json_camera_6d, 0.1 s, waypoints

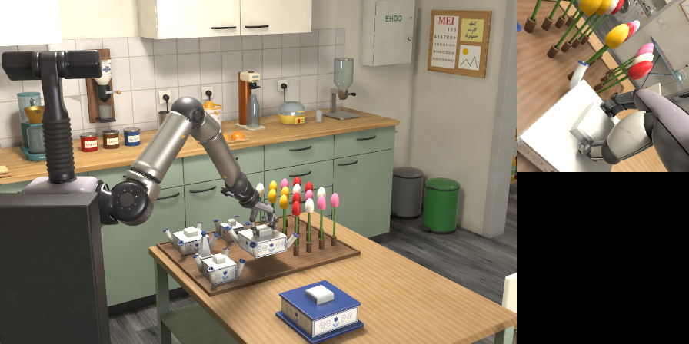R 13 183 1870, 0 96 28, 87 -14 48, 40, tips 13 13 105, 20 66 105, 5 66 105, -9 34 50. Base. Camera 833, -1 -96 -28
{"arm": {"position": [0.013, 0.183, 1.870], "rotation": [-0.499, -0.238, 0.833, 0.866, -0.138, 0.480], "gripper": 0.040, "thumb": [0.013, 0.013, 0.105], "index": [0.020, 0.066, 0.105], "middle": [0.005, 0.066, 0.105], "ring": [-0.009, 0.034, 0.050]}, "base": [0.000, 0.000, 0.000]}

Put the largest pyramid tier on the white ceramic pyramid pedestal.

{"arm": {"position": [0.031, 0.145, 1.837], "rotation": [-0.509, -0.245, 0.825, 0.861, -0.149, 0.487], "gripper": 0.025, "thumb": [0.015, 0.041, 0.097], "index": [0.019, 0.051, 0.102], "middle": [0.005, 0.053, 0.101], "ring": [-0.009, 0.035, 0.048]}, "base": [0.000, 0.000, 0.001]}
